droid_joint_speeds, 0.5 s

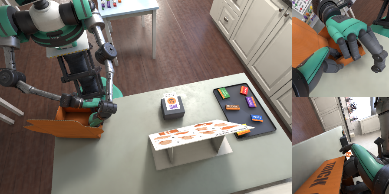R joints 65 15 -79 74 94 -26 -74, 541 157 49, 48 37 -80, -21 93 31, 89, tips 16 -7 123, 23 97 126, 6 97 125, -10 40 67, -21 40 59. L joints 71 11 -41 33 75 -90 -96, 608 125 48, 8 5 -100, 27 96 7, 16, tips 15 -45 124, 23 -76 125, 6 -76 124, -10 -44 57, -22 -42 51. Torso joints 256. Base. Camera 1030 304 927, -50 11 -86, 28 96 -4

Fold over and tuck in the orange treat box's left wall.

[0.00, -0.01, 0.00, -0.02, 0.00, 0.00, 0.00, 0.25, -0.003, 0.009, 0.000, 0.000, 0.000, 0.000, 0.000, 0.000, 0.000, 0.000, 0.000, 0.000, 0.000, 0.000, 0.000, 0.00, 0.00, 0.00, 0.01, 0.00, 0.00, 0.00, 0.99, 0.000, 0.000, 0.000, 0.000, 0.000, 0.000, 0.000, 0.000, 0.000, 0.000, 0.000, 0.000, 0.000, 0.000, 0.000, 0.000, 0.000, 0.000, 0.000]
